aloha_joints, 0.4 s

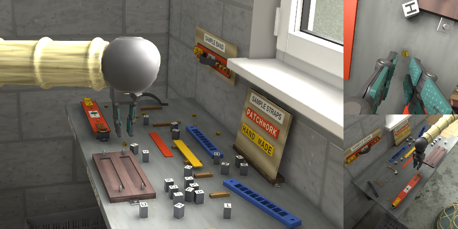R joints 97 45 77 121 -90 -80 -5, 615 -114 48, 0 0 -100, -99 16 0, 22. Torso joints 490. Camera 88 -1552 612, 41 86 -32, 91 -42 4
[1.700, 0.783, 1.338, 2.112, -1.562, -1.399, -0.089, 0.20, 0.490]

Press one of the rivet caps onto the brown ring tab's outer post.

[1.702, 0.782, 1.328, 2.128, -1.567, -1.392, -0.367, 0.20, 0.491]
